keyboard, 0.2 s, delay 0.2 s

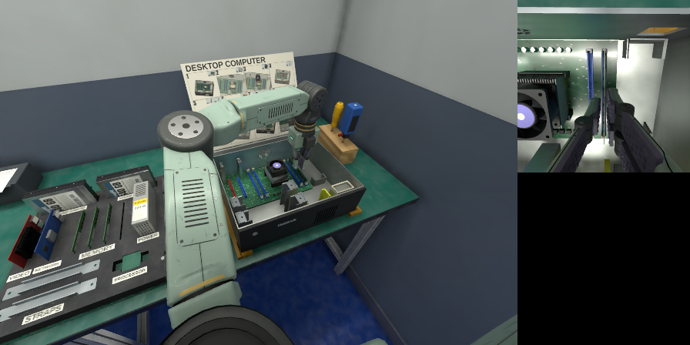R 141 486 550, 0 100 0, 93 0 37, 8. Base. Camera 512, 0 69 72, 100 0 0

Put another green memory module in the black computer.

> a38 r23 s15 z10
